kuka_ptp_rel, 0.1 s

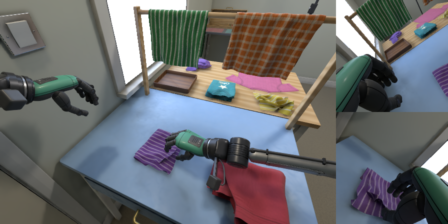R joints 79 48 -100 111 45 -8 24, 467 27 827, 21 42 -88, 38 79 47, 30, tips 15 24 125, 21 69 125, 4 69 126, -12 70 122, -27 72 109. L joints 18 36 21 130 62 -86 -2, 472 276 1018, 28 -22 -93, -87 36 -34, 24, tips 15 -27 124, 21 -66 125, 4 -67 125, -12 -67 121, -27 -69 109. Torso joints 222. Base. Head 6 32. Camera 156 9 1282, 76 8 -64, 10 -100 -1

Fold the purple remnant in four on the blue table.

R: PTP_REL {A1 -0.37, A2 -0.47, A3 -0.14, A4 -0.86, A5 -0.16, A6 0.48, A7 -0.13}
R: GRIP(29.4)
L: PTP_REL {A1 0.02, A2 0.00, A3 -0.03, A4 -0.07, A5 -0.01, A6 0.02, A7 -0.03}
L: GRIP(24.8)
